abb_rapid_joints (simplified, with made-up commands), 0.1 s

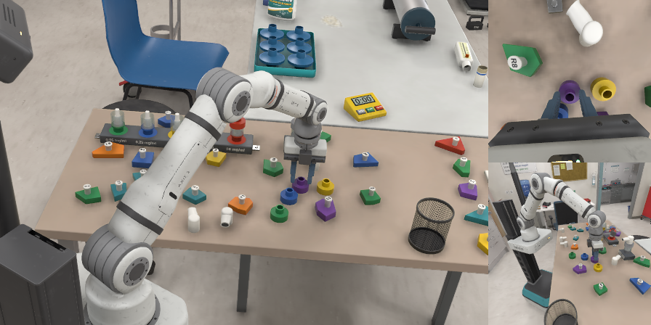R joints 9 44 79 0 57 -38, 688 -104 36, 0 0 -100, 48 -88 0, 36. Torso joints 555. Base. Camera -646 -695 1109, 70 41 -58, 54 -84 5
MoveAbsJ [9.4,43.9,79.0,0.2,56.9,-38.4], v10, fine, tool0;
g_MoveTo 35.7;
Set_torso [555.2];
Set_base [0.0,0.0,0.0];

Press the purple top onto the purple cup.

MoveAbsJ [9.4,44.1,79.2,0.2,56.6,-38.3], v30, fine, tool0;
g_MoveTo 9.0;
Set_base [-0.2,0.0,0.0];
